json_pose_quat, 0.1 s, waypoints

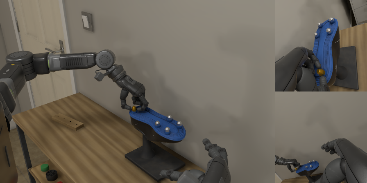R 462 -98 356, -21 95 -22, 93 27 25, 96, tips 15 -12 123, 21 106 124, 4 106 125, -13 107 122, -28 104 102. L 464 420 202, 1 0 -100, -83 55 -1, 12, tips 18 -27 106, 18 -65 108, 7 -44 68, -10 -40 60, -22 -40 54. Base. Camera 246 -622 785, 20 88 -43, 97 -24 -6
{"right": {"position": [0.462, -0.098, 0.356], "rotation": [0.433, -0.406, -0.667, -0.450], "gripper": 0.096, "thumb": [0.015, -0.012, 0.123], "index": [0.021, 0.106, 0.124], "middle": [0.004, 0.106, 0.125], "ring": [-0.013, 0.107, 0.122], "little": [-0.028, 0.104, 0.102]}, "left": {"position": [0.464, 0.420, 0.202], "rotation": [0.002, -0.473, 0.881, -0.003], "gripper": 0.012, "thumb": [0.018, -0.027, 0.106], "index": [0.018, -0.065, 0.108], "middle": [0.007, -0.044, 0.068], "ring": [-0.010, -0.040, 0.060], "little": [-0.022, -0.040, 0.054]}, "base": [0.000, 0.000, 0.000]}

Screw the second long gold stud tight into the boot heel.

{"right": {"rotation": [0.433, -0.406, -0.667, -0.451]}, "left": {"position": [0.465, 0.420, 0.203], "thumb": [0.018, -0.028, 0.106], "index": [0.017, -0.065, 0.108], "middle": [0.006, -0.044, 0.074], "ring": [-0.010, -0.040, 0.063], "little": [-0.022, -0.040, 0.057]}, "base": [-0.001, 0.000, 0.000]}
